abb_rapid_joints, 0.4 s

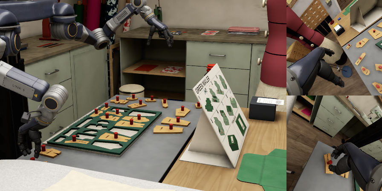R joints 70 88 -115 86 105 -99 -156, 308 -398 51, 0 0 -100, -99 17 0, 28, tips 15 25 125, 24 68 125, 6 68 126, -9 40 66, -22 39 59. L joints 80 76 -47 84 72 -93 -8, 458 501 289, 0 0 -100, -100 0 0, 96, tips 15 12 123, 23 -106 124, 6 -106 125, -10 -40 66, -21 -39 60. Torso joints 547. Base. Camera 1099 -1389 612, -35 89 -29, 93 36 -1
T_ROB_R: MoveAbsJ [70.0,87.8,-114.9,85.5,105.3,-98.9,-156.3], vmax, fine, tool0;
T_ROB_R: g_MoveTo 28.3;
T_ROB_R: Set_thumb [15.2,25.0,124.9];
T_ROB_R: Set_index [23.7,68.2,125.5];
T_ROB_R: Set_middle [6.1,68.4,125.9];
T_ROB_R: Set_ring [-9.5,40.0,65.8];
T_ROB_R: Set_little [-21.6,39.3,59.3];
T_ROB_L: MoveAbsJ [79.9,75.8,-47.0,84.3,72.3,-92.7,-7.5], vmax, fine, tool0;
T_ROB_L: g_MoveTo 96.0;
T_ROB_L: Set_thumb [15.1,12.3,123.0];
T_ROB_L: Set_index [23.3,-105.5,124.3];
T_ROB_L: Set_middle [5.9,-106.1,125.3];
T_ROB_L: Set_ring [-9.7,-40.2,66.3];
T_ROB_L: Set_little [-21.4,-39.1,59.8];
Set_torso [547.5];
Set_base [0.0,0.0,0.0];

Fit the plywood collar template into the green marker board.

T_ROB_R: MoveAbsJ [69.3,85.6,-115.9,84.1,103.6,-97.6,-156.5], vmax, fine, tool0;
T_ROB_R: g_MoveTo 9.2;
T_ROB_R: Set_thumb [15.2,35.8,124.9];
T_ROB_R: Set_index [23.7,59.5,125.5];
T_ROB_R: Set_middle [6.1,57.9,125.9];
T_ROB_R: Set_ring [-9.5,40.0,65.9];
T_ROB_R: Set_little [-21.3,39.3,58.7];
T_ROB_L: Set_thumb [15.0,12.0,123.1];
T_ROB_L: Set_index [23.1,-105.6,124.3];
T_ROB_L: Set_middle [6.0,-106.2,125.3];
T_ROB_L: Set_ring [-9.8,-40.5,66.4];
T_ROB_L: Set_little [-21.3,-39.5,60.7];
